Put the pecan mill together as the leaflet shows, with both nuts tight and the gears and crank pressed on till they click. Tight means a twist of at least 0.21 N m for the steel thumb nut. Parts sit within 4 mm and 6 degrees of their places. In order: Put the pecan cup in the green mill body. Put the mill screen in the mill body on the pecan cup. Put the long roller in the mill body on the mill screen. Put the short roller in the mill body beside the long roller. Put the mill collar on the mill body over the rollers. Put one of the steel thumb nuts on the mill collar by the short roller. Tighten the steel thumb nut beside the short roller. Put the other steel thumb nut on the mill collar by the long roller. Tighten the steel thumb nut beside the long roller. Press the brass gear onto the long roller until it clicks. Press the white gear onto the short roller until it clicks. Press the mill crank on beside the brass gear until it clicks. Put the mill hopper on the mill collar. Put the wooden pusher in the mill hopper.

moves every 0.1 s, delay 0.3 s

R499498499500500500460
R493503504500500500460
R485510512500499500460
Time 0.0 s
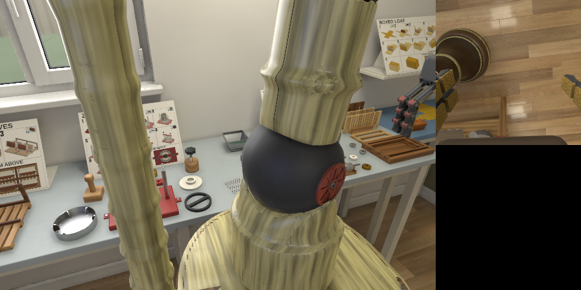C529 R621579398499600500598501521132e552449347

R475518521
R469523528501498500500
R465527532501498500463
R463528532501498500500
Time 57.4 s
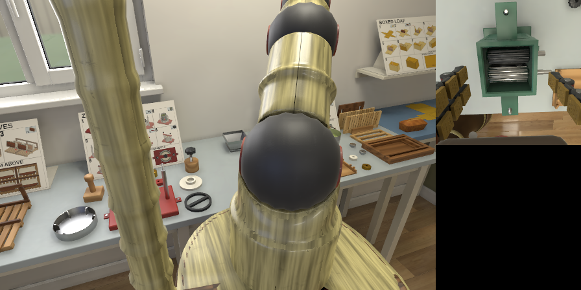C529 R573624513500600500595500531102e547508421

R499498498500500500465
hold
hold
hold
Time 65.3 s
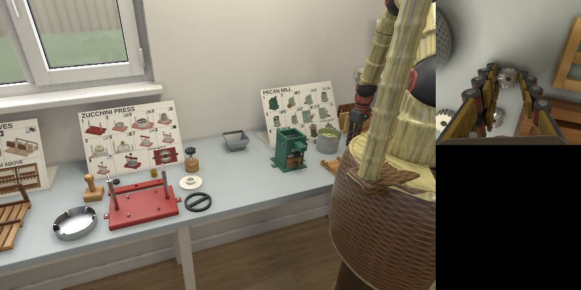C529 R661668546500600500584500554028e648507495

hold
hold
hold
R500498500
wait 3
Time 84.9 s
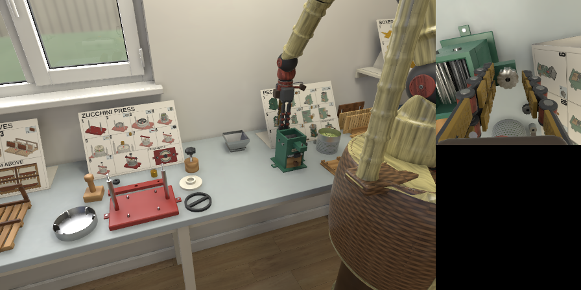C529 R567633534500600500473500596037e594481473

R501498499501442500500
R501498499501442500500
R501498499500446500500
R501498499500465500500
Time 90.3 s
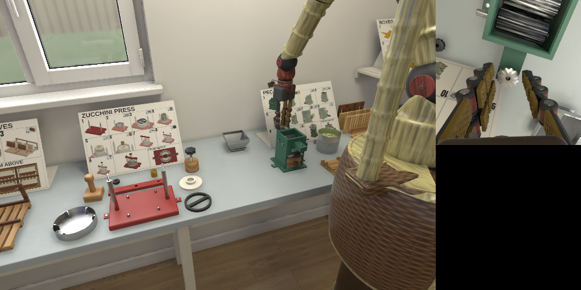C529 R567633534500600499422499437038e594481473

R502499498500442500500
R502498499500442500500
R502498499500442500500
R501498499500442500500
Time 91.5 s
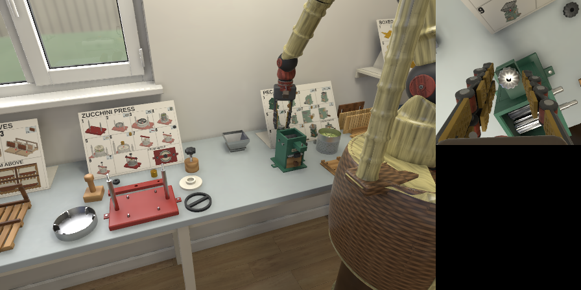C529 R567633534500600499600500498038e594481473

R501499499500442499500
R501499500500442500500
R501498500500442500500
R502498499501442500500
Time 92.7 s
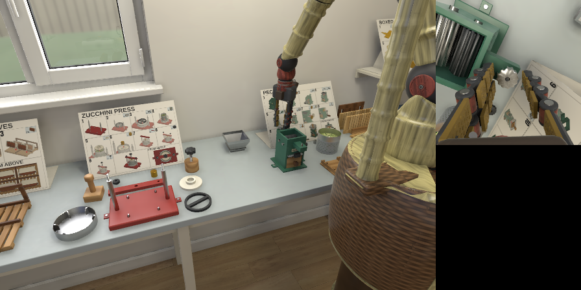C529 R567633534500600500421500562038e594481473

R501498499501465500500
R502498498500486500500
hold
hold
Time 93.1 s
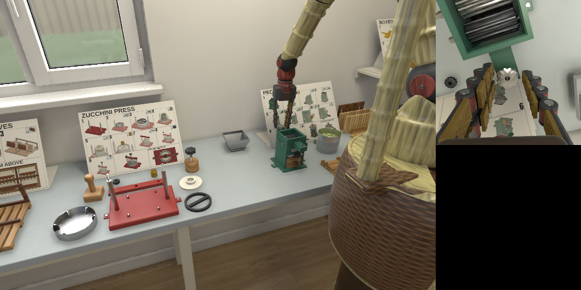C529 R567634534500600500401500488038e594481473

hold
R501499499500500500478
hold
hold
hold
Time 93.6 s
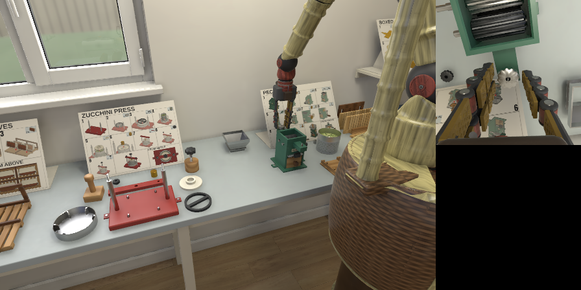C529 R567634534500600500401500483038e594481473

hold
hold
hold
hold
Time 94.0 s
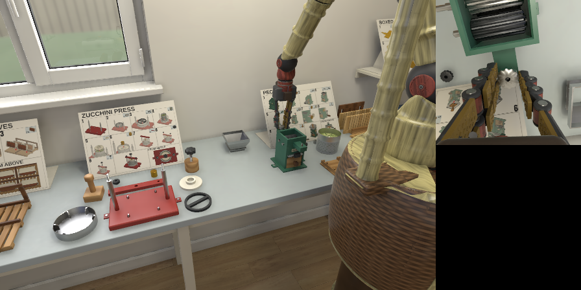C529 R567634534500600500401500483028e594482473

R502498499500504500500
R502498499500523500500
R502498499500544500500
R502498499500556500500
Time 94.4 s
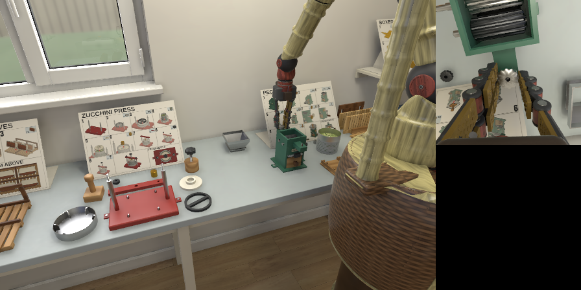C529 R567634534500600500401500483027e594482473

R502498499500558500500
R501498499500558501500
R501498499500558501500
R501498499500558501500
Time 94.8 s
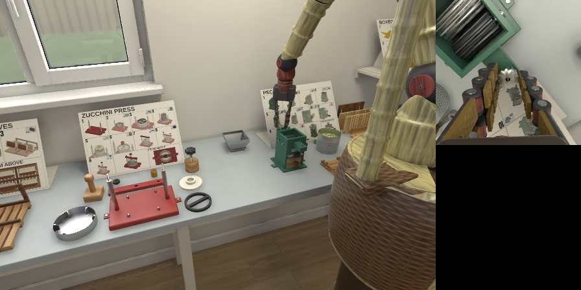C529 R567634534500600500410500544027e594481473

R501498499500558501500
R501498499500558501500
R501498499500559501500
R501498499500559501500
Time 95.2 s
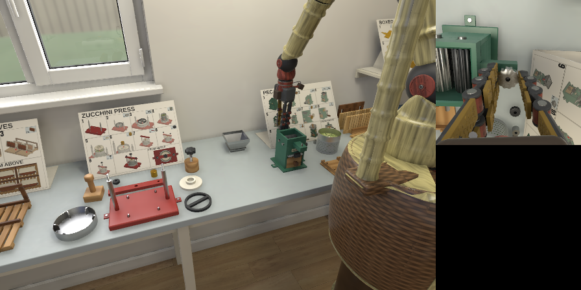C529 R567634534500600500472500596027e594482473

R501498499500558501500
R501498499500558501500
R501498499500558501500
R500498500500558501500
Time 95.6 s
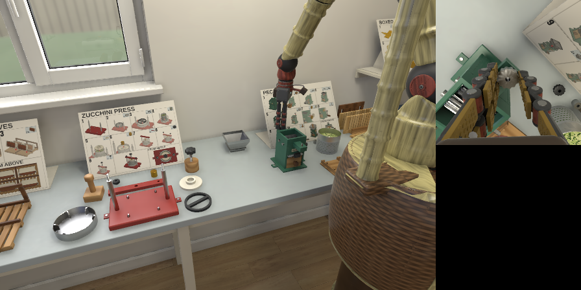C529 R567634534500600500552500585027e594481473

R501498500500558501500
R501498500500558501500
R501498500500558501500
R501498500500558501500
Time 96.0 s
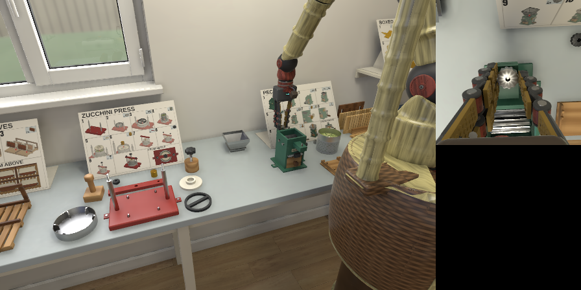C529 R567634533500600500598500519027e594481473

R501498500500558501500
R501498500501559501500
R501498500501559501500
R501498500501558501500
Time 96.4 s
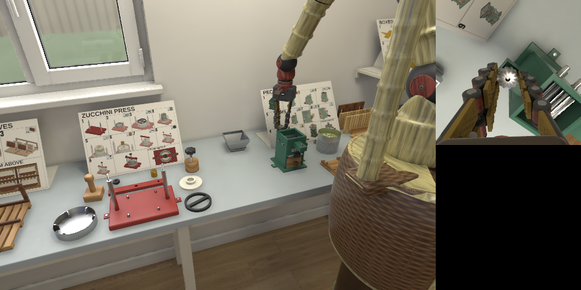C529 R567634533501600499581499441027e593482473

R501498500501558501500
R501498500501558501500
R502498500500558500500
R502498500500558500500
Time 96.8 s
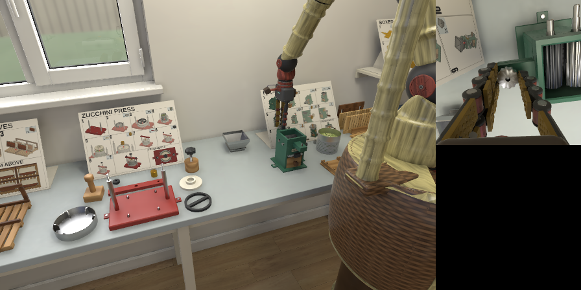C529 R567634533500600499510499401027e594482473

R502498500500554500510
R502498500500535500500
R502498499500514500500
hold
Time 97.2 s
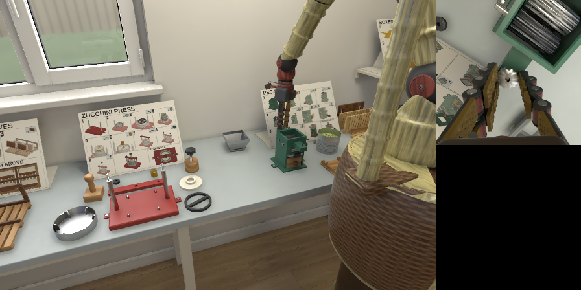C529 R567634534500600499434499425027e594482473

hold
hold
hold
hold
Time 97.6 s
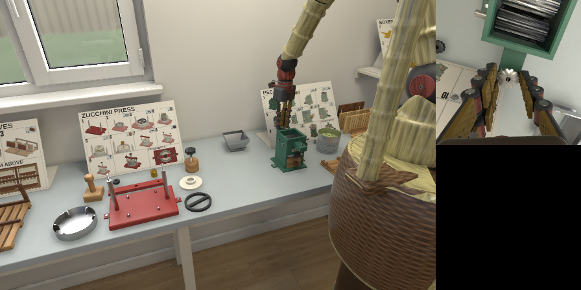C529 R567634534500600499419500441032e594482473

R501498499500496500500
R501498499501479500500
R501498499501459500500
R501498499500448500500
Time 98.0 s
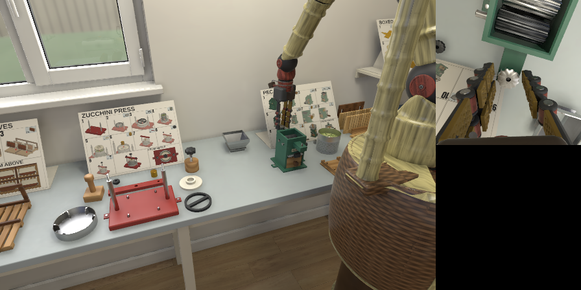C529 R567634534500600499420500441037e594482473

R502498499500446500500
R502499499500446500500
R502499499500445500500
R501498499500445500500
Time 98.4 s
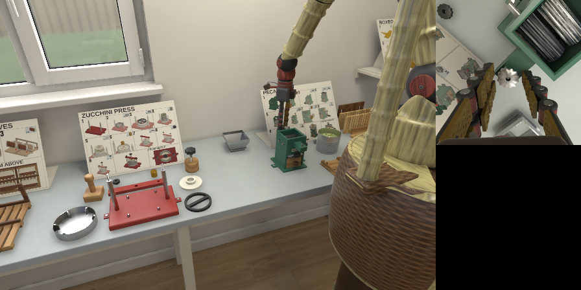C529 R567634534500600500465500406037e594481473

R501498499500446500500
R501498499500446500500
R502498499501446500500
R502498499501446500500
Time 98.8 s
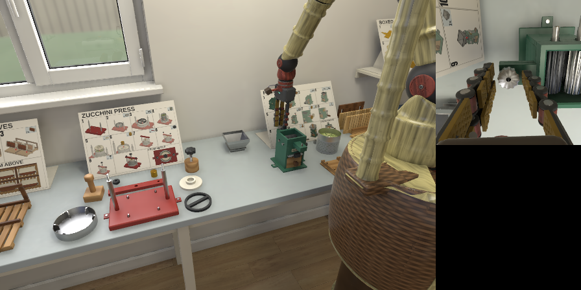C529 R567634534500600500541500409037e594482473

R502498499500446500500
R501499499500445499500
R501499500500445500500
R501499499500446500500
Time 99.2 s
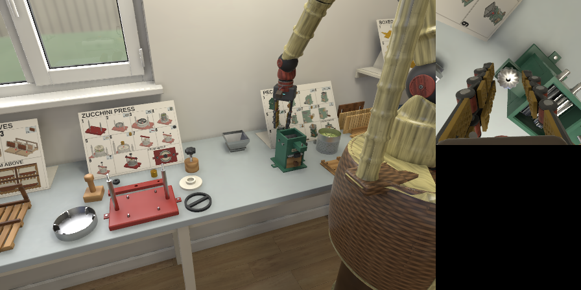C529 R567634534500600500593500464037e594481473

R501498499501446500500
R501498499501446500500
R501498499500446500500
R501498500500446500500
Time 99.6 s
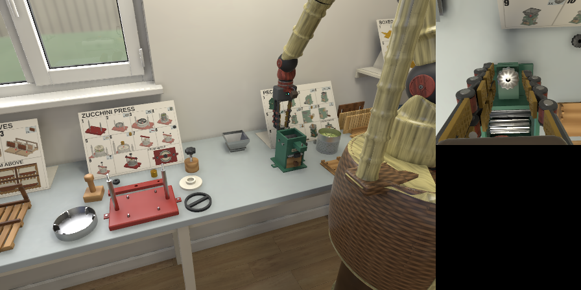C529 R567634534500600499592500540037e594482473

R501498500501445500500
R501498499501445500500
R502498498500446499500
R501498499500446499500
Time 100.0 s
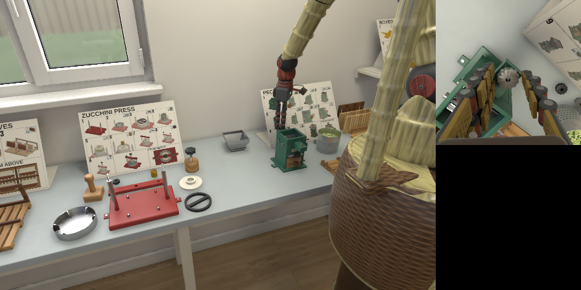C529 R567634534500600499538501593037e594482473

R501499499500449500500
R501499499500467501500
hold
R501498499501498500500
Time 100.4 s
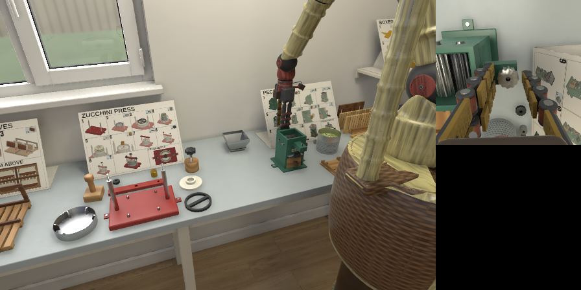C529 R567634534500600499462501592037e594482473

R501498499
hold
R501498499500501500479
hold
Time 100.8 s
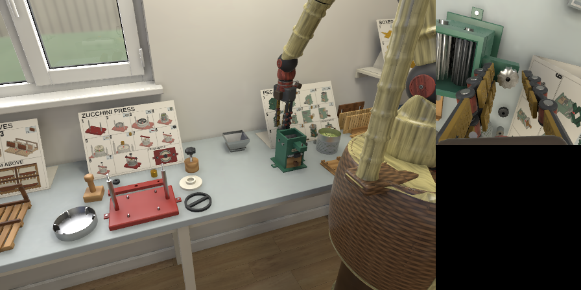C529 R567634534500600500444500583037e594482473

hold
hold
hold
hold
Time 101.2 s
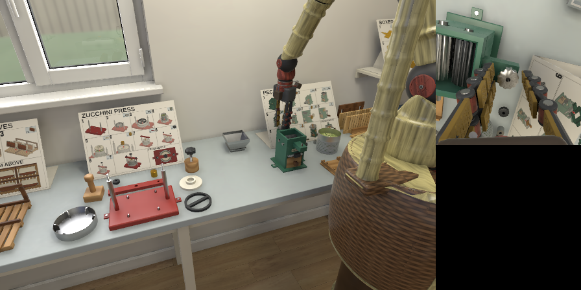C529 R567634534500600500445500583035e594482473

hold
hold
R502498499500503500500
R502498499500521500500
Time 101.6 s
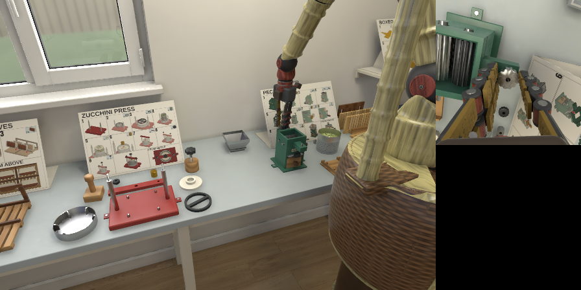C529 R567634534500600500445500583027e594482473

R502498499500541501500
R502498499500551501500
R502498499500553501500
R501498499500553500500
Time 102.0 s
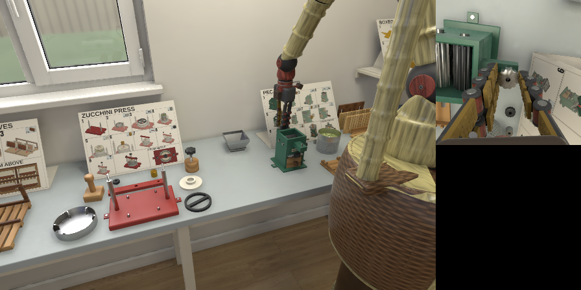C529 R567634534500600500462500592027e594482473

R501498499500554500500
R501498499500554500500
R501498499500553501500
R501498499500553501500
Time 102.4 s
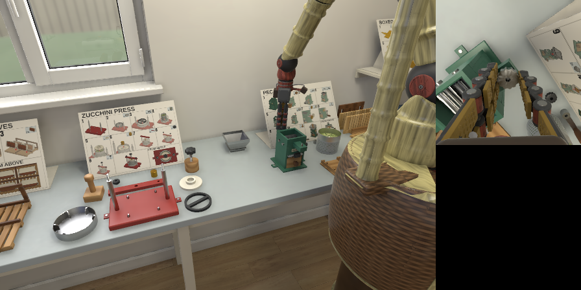C529 R567634534500600500536500593027e594482473

R501498499500554501500
R501498499499554501500
R501498499499553501500
R501498499500553501500
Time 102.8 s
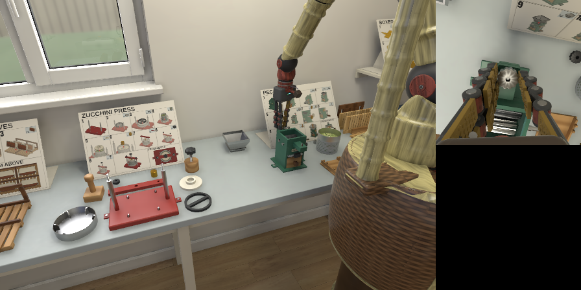C529 R567634534500600500590500543027e594482473

R501498499500554501500
R501498499500554501500
R501498499500554501500
R501498500501553501500
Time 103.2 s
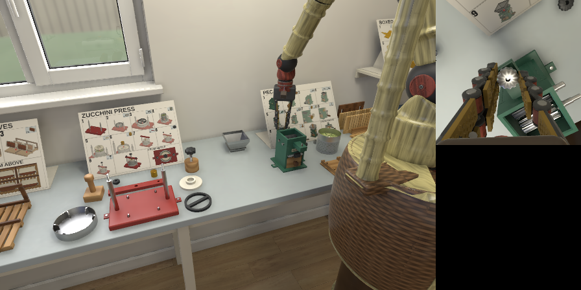C529 R567634534500600499595499468027e594482473

R501498500501553501500
R501498500500554500500
R502498500500554500500
R503498499500554500500
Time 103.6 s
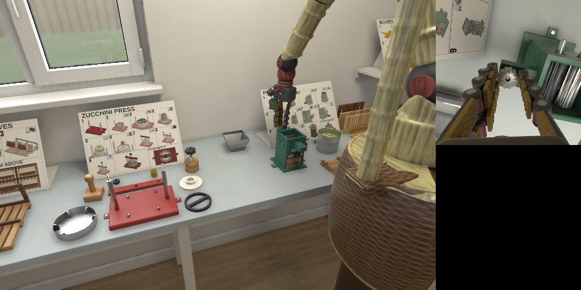C529 R567634533500600500547500412027e594482473

R503498499500551500500
R503498499500535500500
hold
hold
